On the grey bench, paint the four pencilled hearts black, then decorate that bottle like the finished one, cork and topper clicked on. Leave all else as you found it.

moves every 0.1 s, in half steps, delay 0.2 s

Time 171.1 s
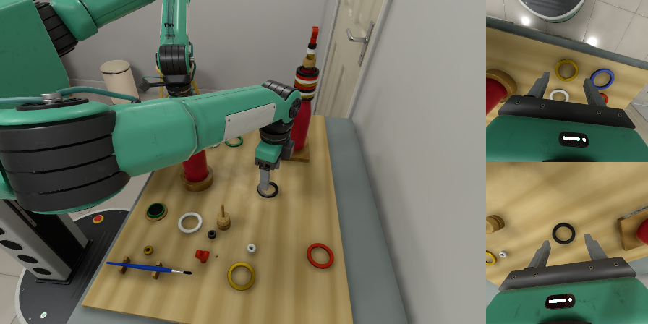C543 R520622366500600500541500591070e457542301 L459621418500600500508500600070e445531503

hold
R496510493
R495526489
R495538489e502518501
R497540490
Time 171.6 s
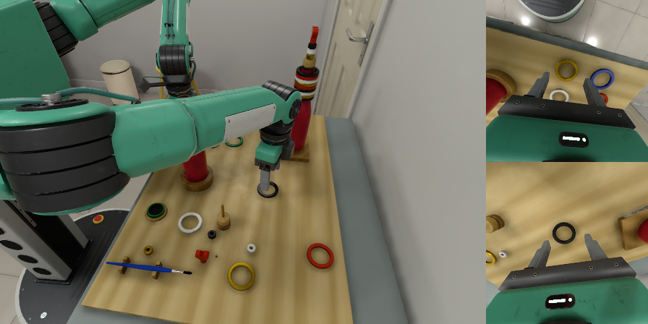C543 R520624365500600500541500591070e457544300 L459621418500600500508500600070e445532503

R498530494
R497520497
R498508499
hold
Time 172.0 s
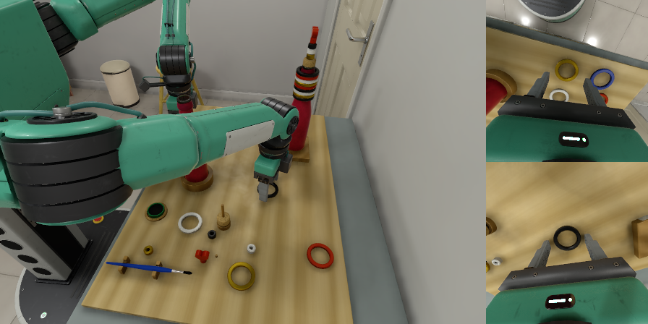C543 R519631364500600500541500591070e458546300 L459621418500600500508500600070e445531503

hold
R498498499502500499460
R498498499502500499460
R498498499500500500460
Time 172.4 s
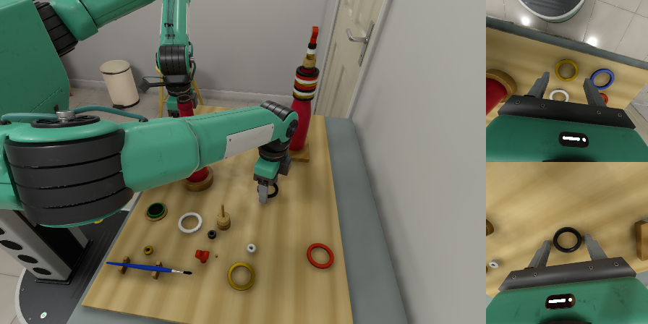C543 R519632364500600500541500591064e458547300 L459621418500600500508500600070e445531503

R498498499500500500490
R498498499500500500490
R498498499500500500490
R498496499
R498480499
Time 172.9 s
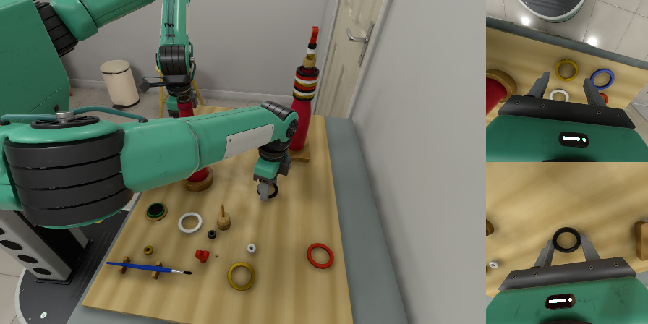C543 R519632364500600500541500591054e458547300 L459621418500600500508500600070e445531503

R494460502
R489434503
R481416508
R478402511
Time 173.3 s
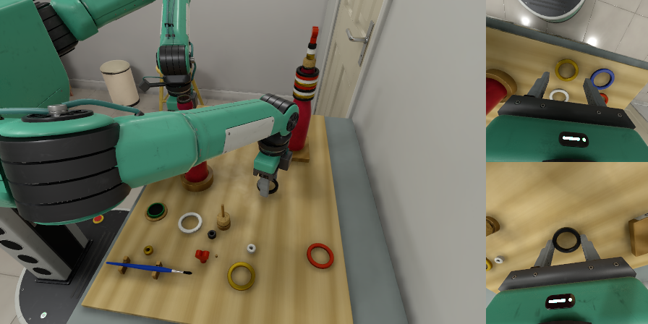C543 R518625364500600500541500591054e457542299 L459621418500600500508500600070e445531503

R470402513500498500500e489446497
R467402514e487446498
R465402515e485446498
R460404514e482448497
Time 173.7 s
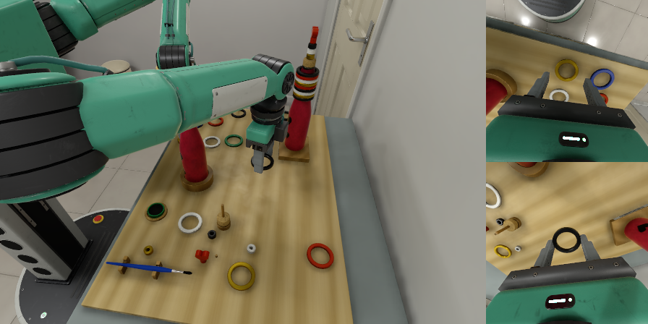C543 R514607367501600500540500591054e455533298 L459621418500600500508500600070e445531503

R458408513501498502500e482452497
R452408514
R446410516
R441416513
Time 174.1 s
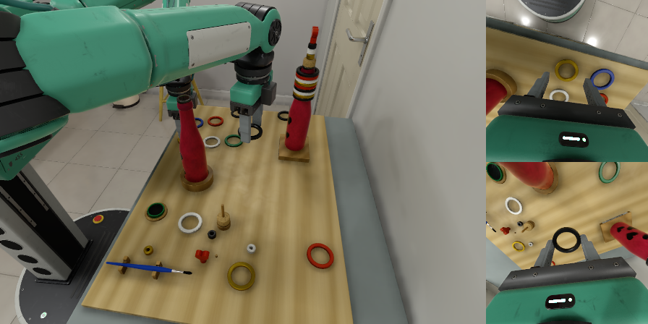C543 R506586370500600500539500592054e451521296 L459621418500600500508500600070e445532503

R435420513500498500500
R424432510e474456489
R414446507e472458483
R409468502e474468476
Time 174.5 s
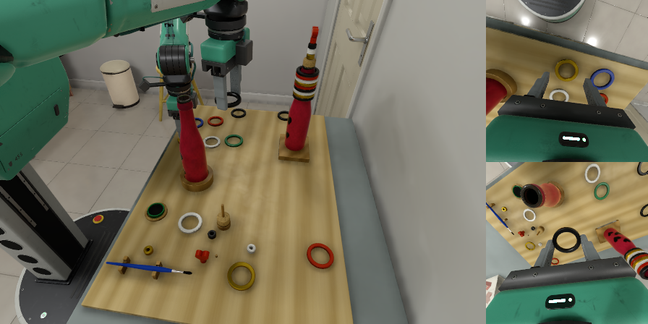C543 R491568374501600500539500592054e444508294 L459621418500600500508500600070e445532503

R411490497e480480475
R427506495e485490477
R448510495
R474508495
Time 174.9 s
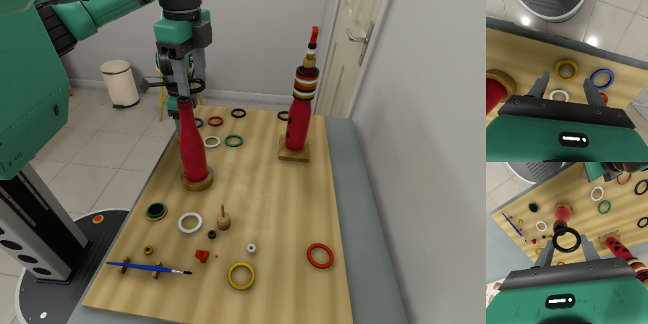C543 R474564374501600500539500592054e439503288 L459621418500600500508500600070e445532503

R489502497500498500500
hold
hold
hold
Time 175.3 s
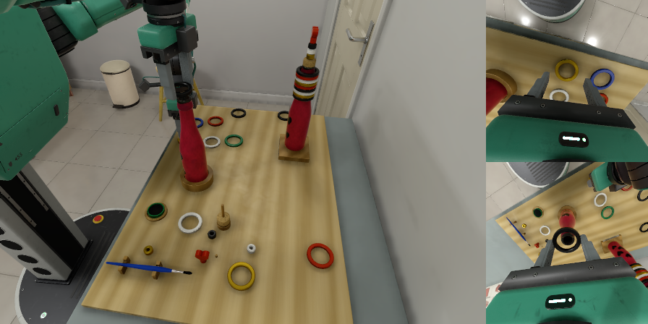C543 R470565374500600500538500593054e438502287 L459621418500600500508500600070e445532503

R505506496
R511518495 L498500499
R509536495 L498512499
R503550497 L498526499
R499560498 L498534499
